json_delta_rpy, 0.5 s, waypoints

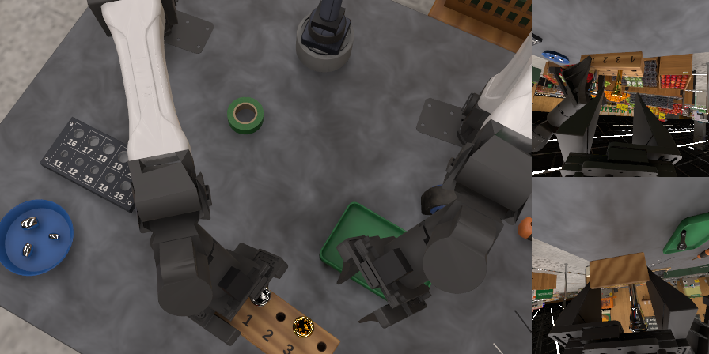R 486 54 101, 18 67 -72, -97 24 -2, 70. L 435 187 182, 60 -51 -62, 65 76 2, 51. Camera 582 129 943, -31 -13 -94, -37 93 -1

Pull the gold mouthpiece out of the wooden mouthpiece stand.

{"right": {"grip": 0.80}, "left": {"position": {"x": 56.6, "y": -50.5, "z": -10.9}, "rotation": {"roll": -4.5, "pitch": -3.0, "yaw": 0.8}}}
